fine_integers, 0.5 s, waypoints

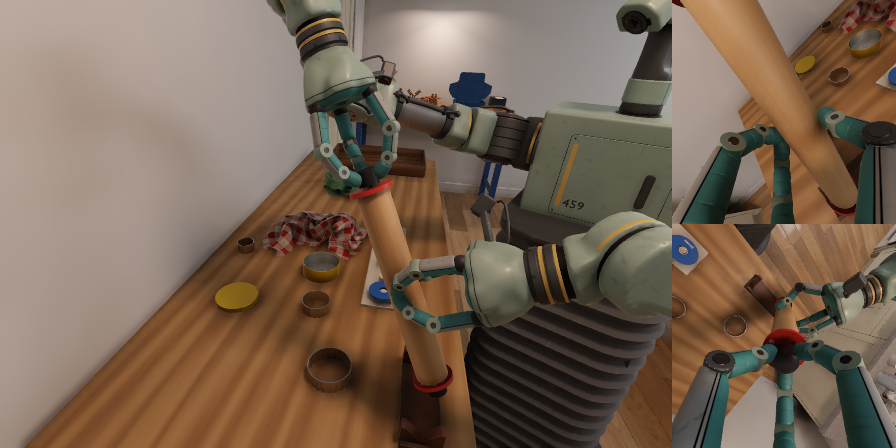R 536 -246 363, 1 46 -89, 69 64 34, 20, tips 0 -16 145, 16 10 145, -15 10 145. L 555 -163 228, 20 -86 -47, -98 -17 -10, 26, tips 0 47 146, 4 -7 143, -6 -6 144. Base. Camera 897 -1 513, -69 -56 -46, -64 77 3
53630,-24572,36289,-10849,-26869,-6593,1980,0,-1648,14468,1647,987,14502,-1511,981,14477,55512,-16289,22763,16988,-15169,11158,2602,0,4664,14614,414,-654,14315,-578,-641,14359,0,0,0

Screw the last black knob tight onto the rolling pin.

53470,-24468,36143,-18630,-20644,-5165,2624,0,-2055,14481,1994,1143,14551,-1813,1169,14529,55467,-16333,22872,16986,-15129,11165,2300,0,1779,13843,-1774,1033,12239,1811,1032,12239,8,-2,1
